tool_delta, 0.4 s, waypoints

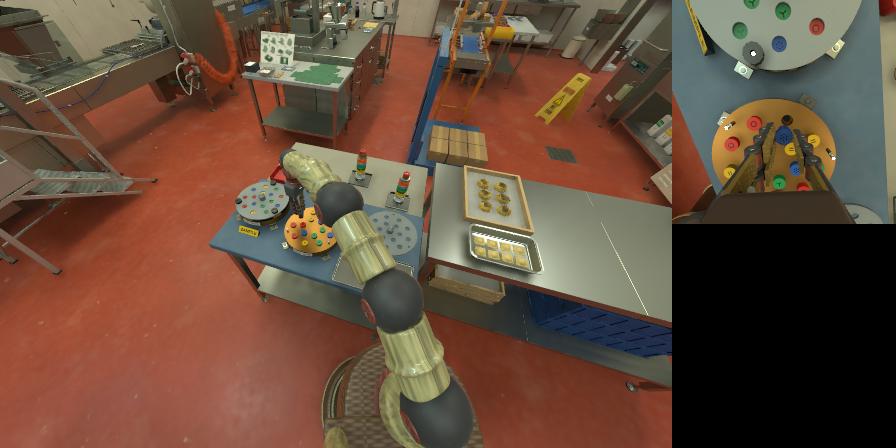R -164 792 699, 1 100 0, 48 0 88, 26. Camera 1764, 0 79 61, 100 0 0

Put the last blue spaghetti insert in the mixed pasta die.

R512503502500501500491
